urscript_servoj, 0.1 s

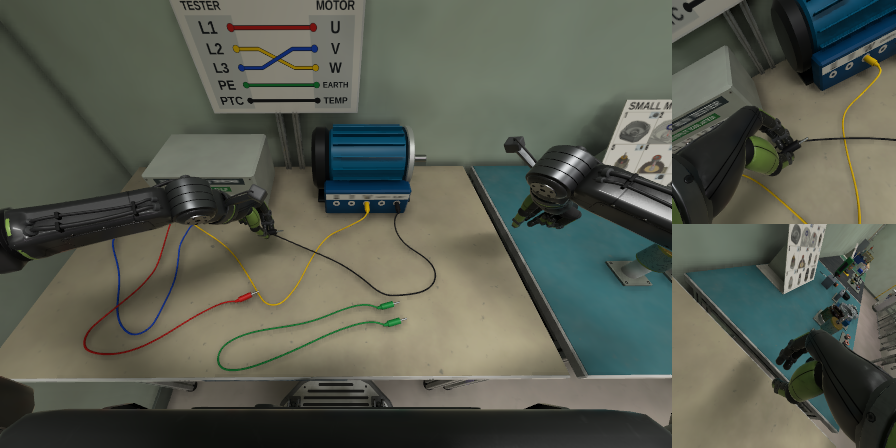R joints 75 72 -80 111 48 -97 111, 455 -438 142, 7 2 -100, 30 -95 0, 21, tips 15 29 124, 24 65 125, 7 65 125, -10 40 66, -22 39 60. L joints 80 59 -95 119 53 -56 77, 460 172 99, -10 -26 -96, -99 0 10, 8, tips 14 -34 124, 23 -58 125, 6 -57 125, -10 -43 56, -22 -41 51. Torso joints 472. Base. Head 0 52. Camera 98 -1 584, 62 0 -79, 0 -100 0
servoj([1.3074, 1.2563, -1.4009, 1.9365, 0.8420, -1.6978, 1.9434]) # right
rq_move(200) # right
set_thumb([0.015, 0.029, 0.124]) # right
set_index([0.024, 0.065, 0.125]) # right
set_middle([0.007, 0.065, 0.125]) # right
set_ring([-0.010, 0.040, 0.066]) # right
set_little([-0.022, 0.039, 0.060]) # right
servoj([1.3923, 1.0275, -1.6591, 2.0801, 0.9200, -0.9782, 1.3441]) # left
rq_move(234) # left
set_thumb([0.014, -0.034, 0.124]) # left
set_index([0.023, -0.058, 0.125]) # left
set_middle([0.006, -0.057, 0.125]) # left
set_ring([-0.010, -0.043, 0.056]) # left
set_little([-0.022, -0.041, 0.051]) # left
set_torso([0.472])
set_base([0.000, 0.000, 0.0000])
set_head([0.0007, 0.9014])

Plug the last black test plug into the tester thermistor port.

rq_move(199) # right
set_index([0.024, 0.065, 0.126]) # right
set_middle([0.006, 0.065, 0.126]) # right
set_ring([-0.010, 0.041, 0.065]) # right
set_little([-0.021, 0.039, 0.060]) # right
servoj([1.3630, 1.0272, -1.6392, 2.0945, 0.8188, -1.1070, 1.6315]) # left
rq_move(255) # left
set_thumb([0.017, -0.053, 0.117]) # left
set_index([0.022, -0.049, 0.122]) # left
set_middle([0.005, -0.046, 0.119]) # left
set_ring([-0.011, -0.042, 0.056]) # left
set_little([-0.021, -0.041, 0.051]) # left
set_base([0.000, 0.000, -0.0002])
